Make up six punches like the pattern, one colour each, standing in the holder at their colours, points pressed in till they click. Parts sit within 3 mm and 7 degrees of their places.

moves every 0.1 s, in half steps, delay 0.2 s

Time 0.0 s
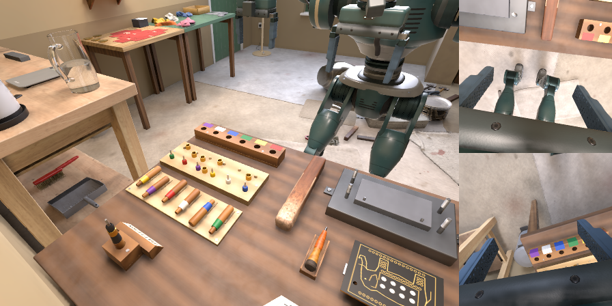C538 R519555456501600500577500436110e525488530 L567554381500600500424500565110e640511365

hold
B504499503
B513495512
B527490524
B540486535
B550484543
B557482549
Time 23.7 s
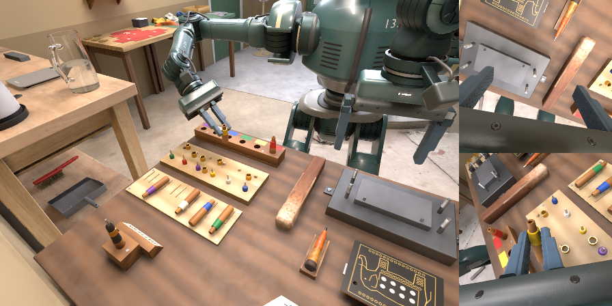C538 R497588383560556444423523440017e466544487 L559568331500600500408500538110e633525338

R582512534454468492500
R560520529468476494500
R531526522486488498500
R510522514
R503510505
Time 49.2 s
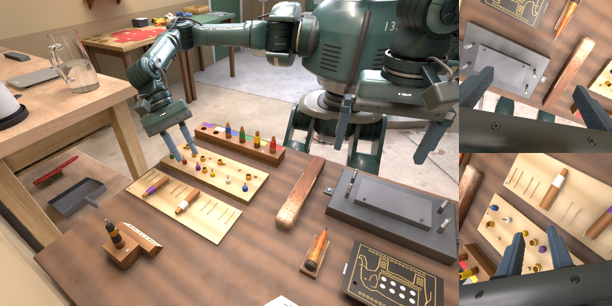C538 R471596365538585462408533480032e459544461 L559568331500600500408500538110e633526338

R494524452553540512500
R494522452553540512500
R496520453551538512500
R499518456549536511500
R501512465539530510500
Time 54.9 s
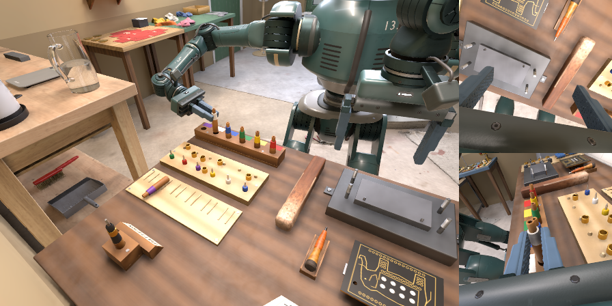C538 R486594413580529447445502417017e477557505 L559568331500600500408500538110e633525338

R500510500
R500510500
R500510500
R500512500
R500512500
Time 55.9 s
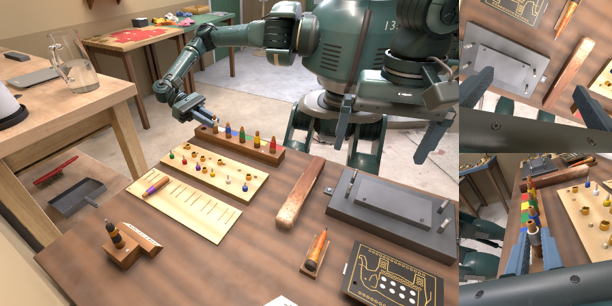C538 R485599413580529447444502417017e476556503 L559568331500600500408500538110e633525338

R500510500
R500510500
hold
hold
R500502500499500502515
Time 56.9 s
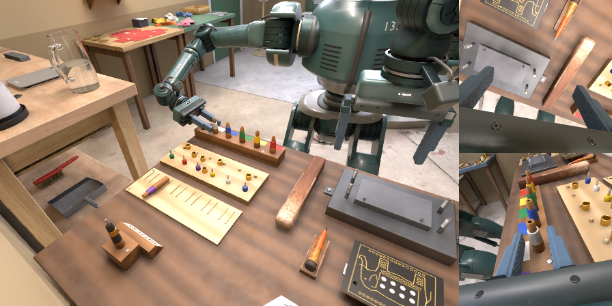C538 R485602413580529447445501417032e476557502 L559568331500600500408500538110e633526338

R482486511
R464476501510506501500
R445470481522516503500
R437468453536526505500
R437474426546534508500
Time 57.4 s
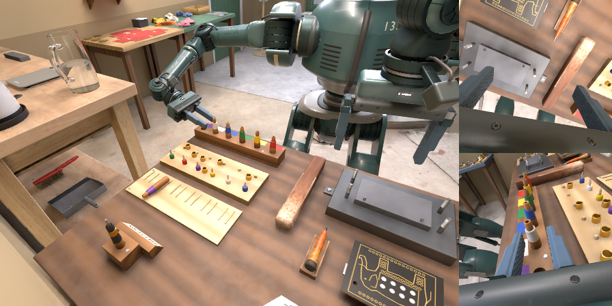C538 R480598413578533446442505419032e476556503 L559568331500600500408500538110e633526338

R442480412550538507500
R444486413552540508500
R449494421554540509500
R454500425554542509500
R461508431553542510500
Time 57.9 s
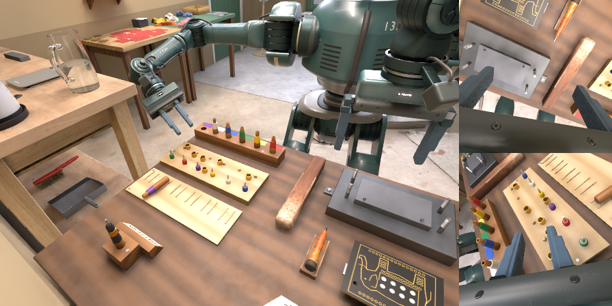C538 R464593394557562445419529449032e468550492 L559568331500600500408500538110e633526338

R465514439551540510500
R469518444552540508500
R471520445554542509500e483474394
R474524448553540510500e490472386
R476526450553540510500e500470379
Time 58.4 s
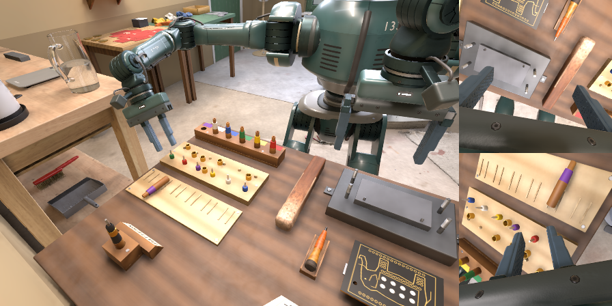C538 R455596376534588466406535497032e460546469 L559568331500600500408500538110e633526338

R477526453552540508500e511478371
R478522451551540510500
R483522455549536509500
R484518459544532507500
R487514469534526506500
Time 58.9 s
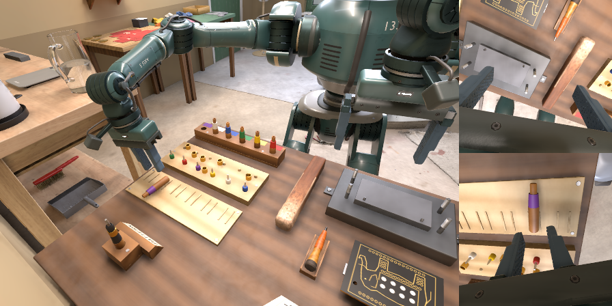C538 R448603363519598503412516544032e461539436 L559568331500600500408500538110e633525338

R492510479523518505500
R495506488513510504500
R497502495506504502500
hold
hold
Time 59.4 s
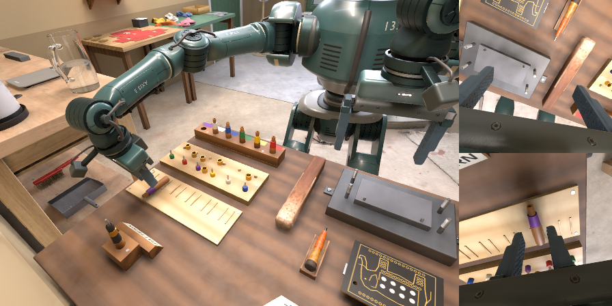C538 R446605357517596523421499561032e474544409 L559568331500600500408500538110e633526338

hold
R500508500
R500518500
R500530500
R500536500
R500532500
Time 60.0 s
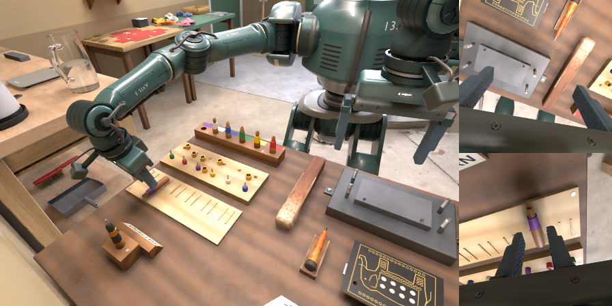C538 R446607357517596523421499561032e474545409 L559568331500600500408500538110e633526338

R500522500
R500510500
R500504500
hold
R500500500500500500469
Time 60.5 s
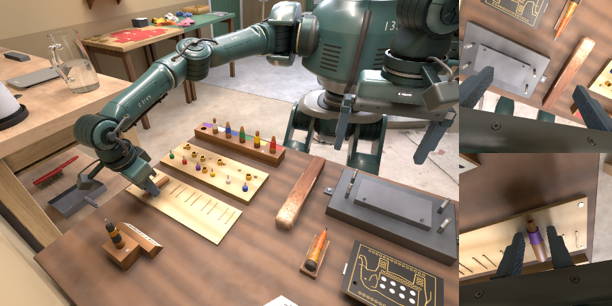C538 R446614357517596523421499561032e475548408 L559568331500600500408500538110e633526338

hold
hold
hold
hold
hold
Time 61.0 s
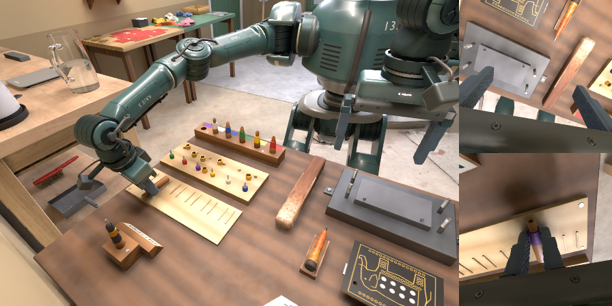C538 R446614357517596523421499561017e475548408 L559568331500600500408500538110e633526338

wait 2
R500486500
R502472501498500499500
R508456509490494499500
R515446517480486498500
R521444526468478494500
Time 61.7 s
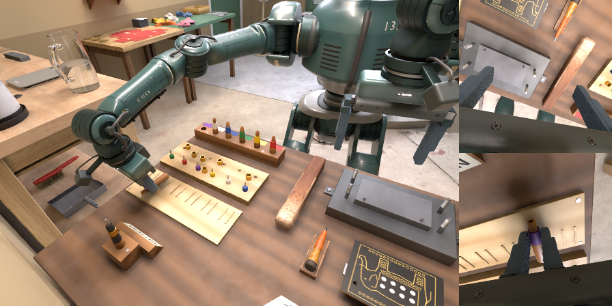C538 R446610357517596522420500560017e474547409 L559568331500600500408500538110e633526338

R530450530461470492500
R537454537454464492500
R540454540452462491500
R537458543451462491500
R536466547451462491500
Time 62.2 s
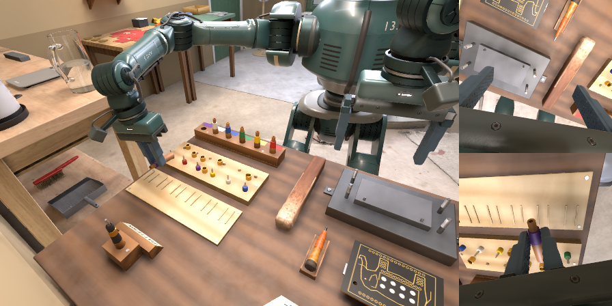C538 R453596365519598494409520535017e461538438 L559568331500600500408500538110e633526338

R532474552451462491500
R531478556450462493500
R527486561450462493500
R526492565452462491500
R523496568451462491500
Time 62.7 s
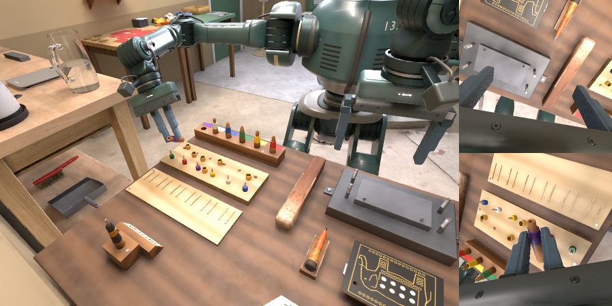C538 R462588378534585460406533489017e460544470 L559568331500600500408500538110e633526338

R522500570450462493500e539530582
R521502574450462493500e539530571
R521502574452462493500e536530558
R520502576450462493500e535528549
R522502576450462493500
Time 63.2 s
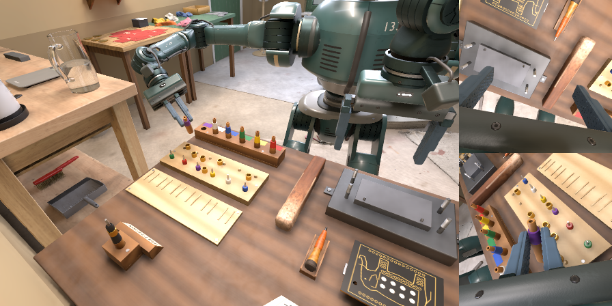C538 R468588397557559443420525446017e469552494 L559568331500600500408500538110e633526338

R522506576454464494500
R521514572459468496500
R518520556470476497500
R514526534
R508522515
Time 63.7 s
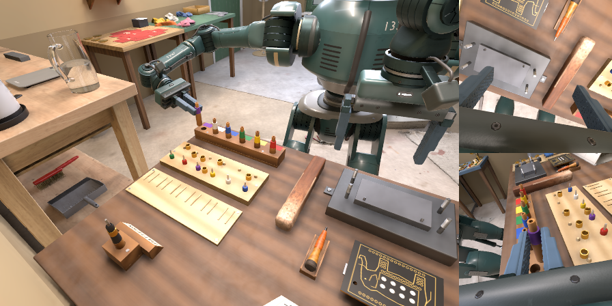C538 R474590417578531445442501419017e477558504 L559568331500600500408500538110e633526338

R505510506
hold
hold
hold
R500504500
R500508500498500499500e499506497
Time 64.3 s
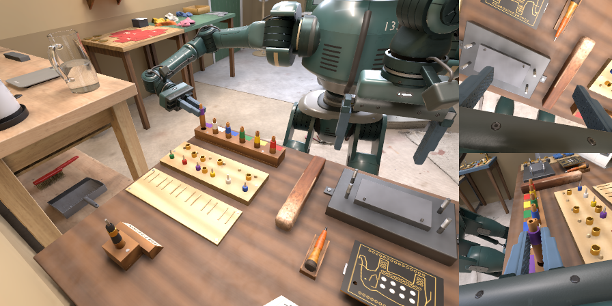C538 R475593420579529446444498417017e478559505 L559568331500600500408500538110e633526338

R498510499e499506497
R498510499e499504497
R500510500e495502494
R500510500e499502497
R500510500
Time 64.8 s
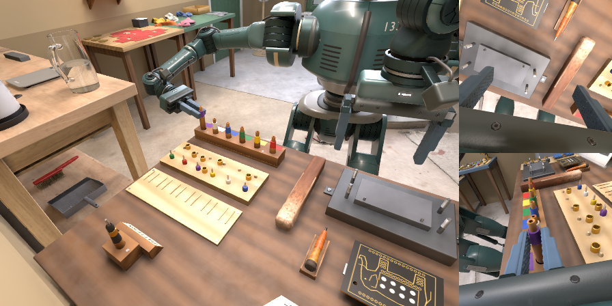C538 R475595420579528446444498417017e478560505 L559568331500600500408500538110e633526338

R500512500
R500512500
R500510500
R500510500
R500510500
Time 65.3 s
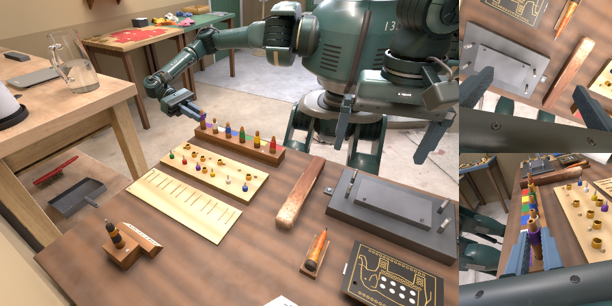C538 R475598420579528446444498417017e478560504 L559568331500600500408500538110e633526338

R500510500
R500510500
R500512500
R500512500
R498508499
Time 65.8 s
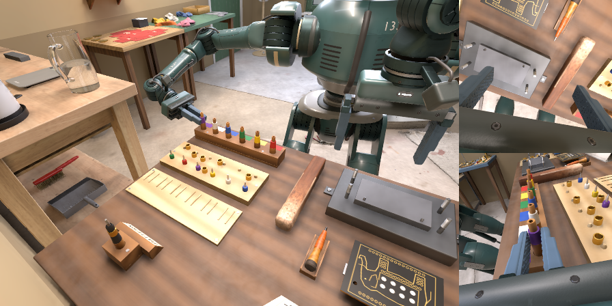C538 R475601420579528446444498417017e477560504 L559568331500600500408500538110e633526338

hold
hold
R500502500500500500512
hold
hold
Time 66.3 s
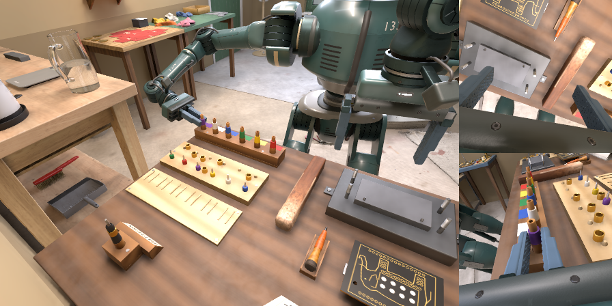C538 R475602420579528446444498417018e477560503 L559568331500600500408500538110e633526338

hold
R497498501
R489490507
R477482512502502501500
R467472506514512502500
R459466496528526505500
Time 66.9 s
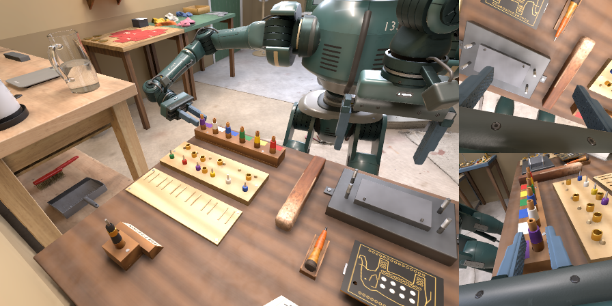C538 R473601421579528446444498417029e477560503 L559568331500600500408500538110e633526338

R464466480537536508500
R473472466544544507500e515486519
R479482460548546509500e512482516
R482492463548548509500e504478508
R487502467548548507500
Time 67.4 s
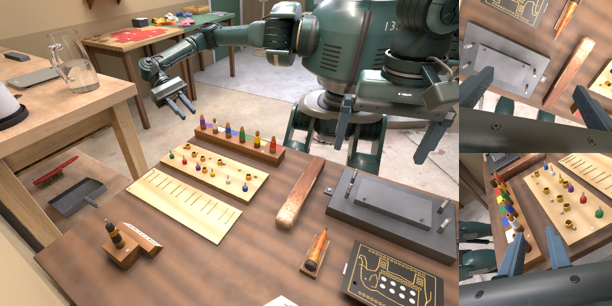C538 R465593416560550438423516439029e480557507 L559568331500600500408500538110e633526338

R493508468548548507500
R495514469548548507500
R498518472548548507500
R500522475548548507500
R501524475548548509500
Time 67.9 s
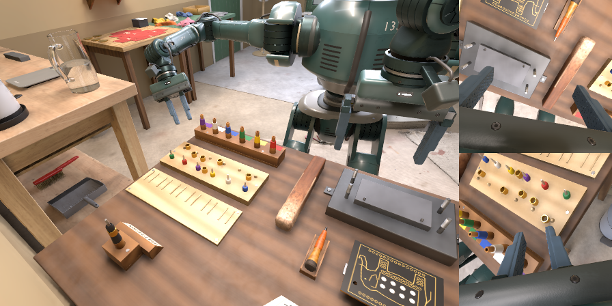C538 R462595408529580448404526487029e478549506 L559568331500600500408500538110e633526338

R503524478549548509500
R503524478549548509500
R504522480546544508500
R505518485540540506500
R504512489530530505500
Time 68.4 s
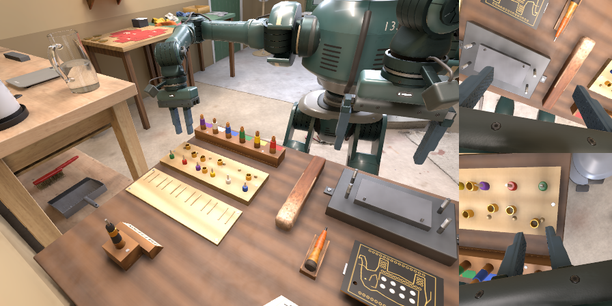C538 R463601401506598481408512536029e467546489 L559568331500600500408500538110e633526338

R502508492518520503500
R501504496508510500500
hold
hold
R501508503
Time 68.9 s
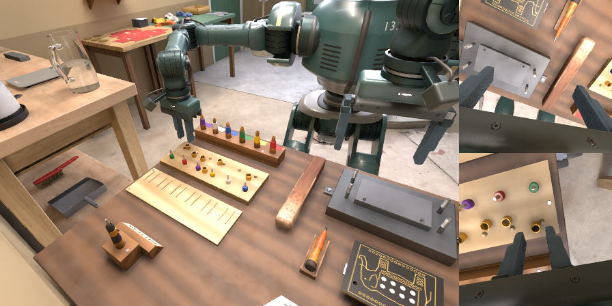C538 R464603399500600500417500555029e461548475 L559568331500600500408500538110e633526338

R501516503
R499524502
R500530500
R500528500
R500520500
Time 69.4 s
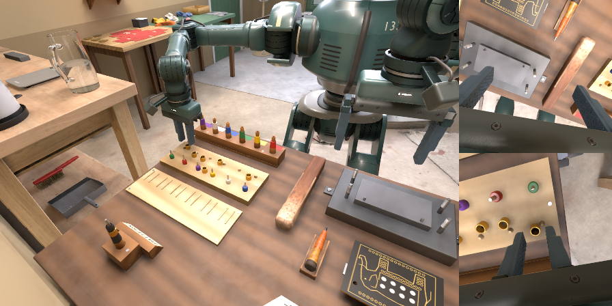C538 R464607400500600500417501555029e461548475 L559568331500600500408500538110e633526338

R500510500
hold
hold
R500498500502500501472
hold
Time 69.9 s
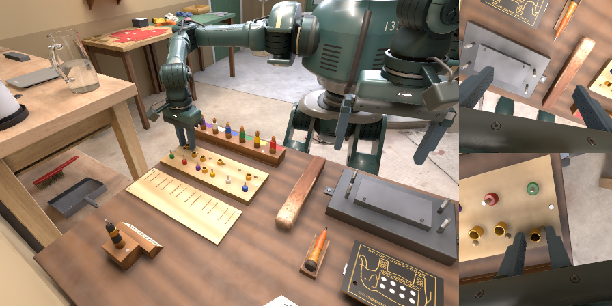C538 R464611400501600500417501555029e461549475 L559568331500600500408500538110e633526338

hold
hold
hold
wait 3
R500486500
R501470503
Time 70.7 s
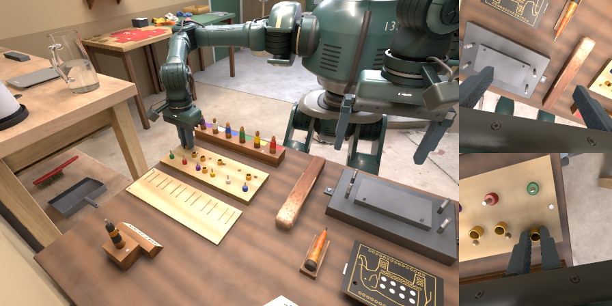C538 R464611400500600500417500555014e461549474 L559568331500600500408500538110e633526338

R507446513
R513426525
R524420545
R531426560
R537442570
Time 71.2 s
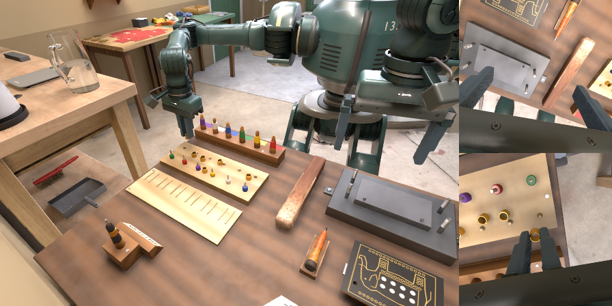C538 R465600402500600500417500555014e462547477 L559568331500600500408500538110e633526338

R537462570e527504561 Le500500500
R527486555
R517504533
R510510516
R505506506
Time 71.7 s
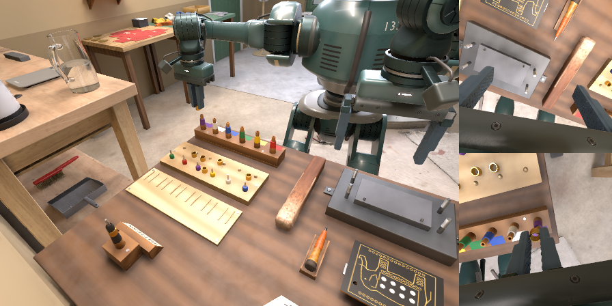C538 R473587418500600500417500555014e468547492 L559568331500600500408500538110e633526338

hold
hold
hold
R498504499
R498508499
R498512499
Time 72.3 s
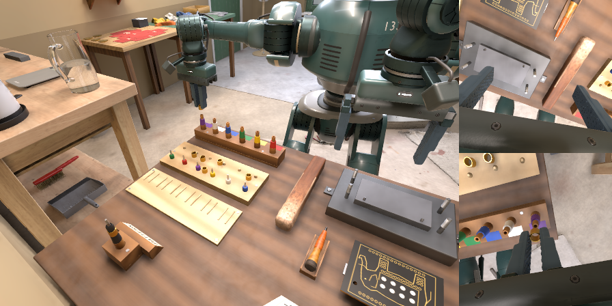C538 R474588420500600500417500555014e469547494 L559568331500600500408500538110e633526338

R500512500
R500512500
R500510500
R500510500
R500512500
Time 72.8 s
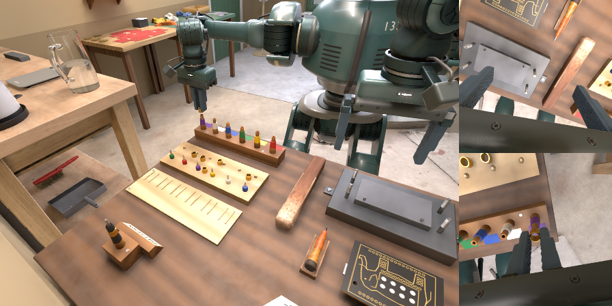C538 R474591420500600501417500555014e469547494 L559568331500600500408500538110e633526338

R500512500
R500512500
R500510500
R500510500
R500510500
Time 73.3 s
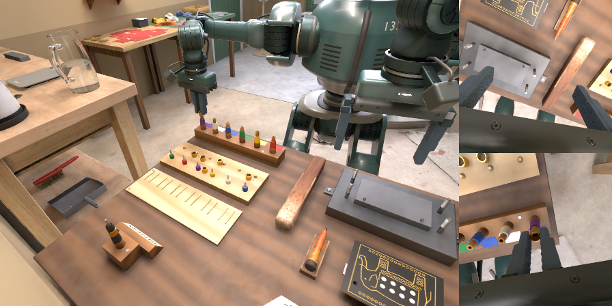C538 R474594420500600501417500555014e470546495 L559568331500600500408500538110e633526338

R500510500
R500508500
hold
R500500500
hold
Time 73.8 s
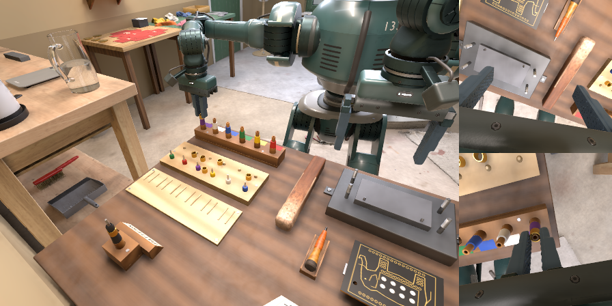C538 R474597420500600500417500555014e470546495 L559568331500600500408500538110e633526338

R500500500500500500514
hold
hold
hold
R499498497
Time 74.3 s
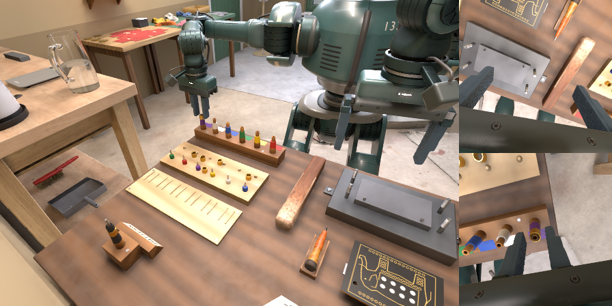C538 R474597420500600500417500555028e470546495 L559568331500600500408500538110e633526338

R494494492
R490488480
R484490457
R481498433
R486516418
R492530412
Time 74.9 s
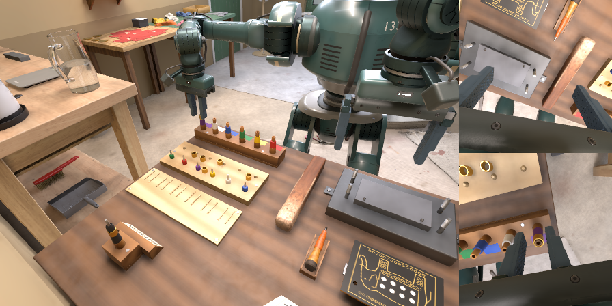C538 R472595416500600500417500555028e467546490 L559568331500600500408500538110e633526338

R495536415
R495534423
R497526444
R499518468
R500510487
